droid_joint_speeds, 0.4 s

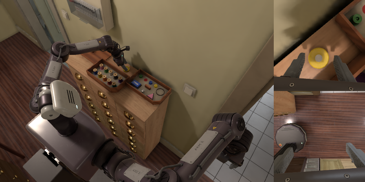R joints 7 140 -15 96 -78 49 91, 349 -529 279, 0 0 -100, 0 -100 0, 110. L joints 105 34 -125 64 -47 28 -99, 678 241 49, 24 -28 -93, -76 -65 0, 59. Torso joints 883. Base. Camera -11 -400 1087, 44 35 -83, 59 -80 -2

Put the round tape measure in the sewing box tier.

[-0.01, 0.00, 0.00, 0.00, 0.00, 0.00, 0.00, 0.00, -0.04, -0.01, 0.01, -0.05, 0.00, 0.02, -0.04, 0.46, 0.000, 0.000, 0.000, 0.000]
